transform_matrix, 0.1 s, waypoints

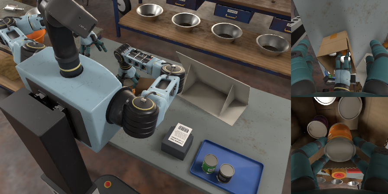R 435 119 953, 14 5 -99, -35 94 0, 44, tips 19 -29 130, 19 32 131, -19 28 131, -19 -27 130. L 388 294 1082, 1 -21 -98, 100 8 0, 112, tips 19 66 131, 19 -66 131, -19 -66 131, -19 67 131. Base. Camera -264 -500 1839, 55 40 -73, 58 -81 -1
right matrix: -0.926 -0.351 0.142 0.435 -0.347 0.936 0.049 0.119 -0.150 -0.003 -0.989 0.953; gripper: 0.044; thumb: 0.019 -0.029 0.130; index: 0.019 0.032 0.131; middle: -0.019 0.028 0.131; ring: -0.019 -0.027 0.130
left matrix: -0.081 0.997 0.015 0.388 0.974 0.083 -0.209 0.294 -0.209 -0.002 -0.978 1.082; gripper: 0.112; thumb: 0.019 0.066 0.131; index: 0.019 -0.066 0.131; middle: -0.019 -0.066 0.131; ring: -0.019 0.067 0.131
base: 0.000 0.000 0.000

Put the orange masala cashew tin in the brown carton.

right matrix: -0.925 -0.351 0.147 0.435 -0.347 0.936 0.054 0.120 -0.156 -0.001 -0.988 0.872; gripper: 0.030; thumb: 0.019 -0.006 0.123; index: 0.019 -0.006 0.116; middle: -0.019 -0.008 0.115; ring: -0.019 0.008 0.115
left matrix: -0.074 0.997 0.014 0.388 0.975 0.075 -0.207 0.294 -0.207 -0.002 -0.978 1.082; gripper: 0.111; ring: -0.019 0.066 0.131
